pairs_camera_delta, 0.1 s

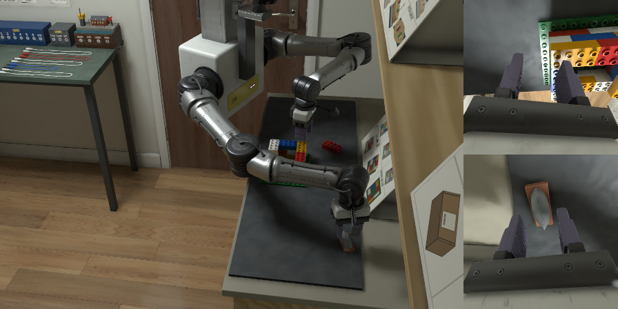R 329 215 1503, 4 82 58, -99 9 -7, 42. L 251 -78 1850, 3 82 57, -43 53 -73, 45. Base. Camera 1119, -3 -81 -58

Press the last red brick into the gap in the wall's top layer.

R: position x=+0 y=+0 z=+0 | L: position x=+56 y=-6 z=+13 rotation rx=+0.5 ry=+6.8 rz=+4.3 | base forward=+0 left=+0 turn_left=+0.0
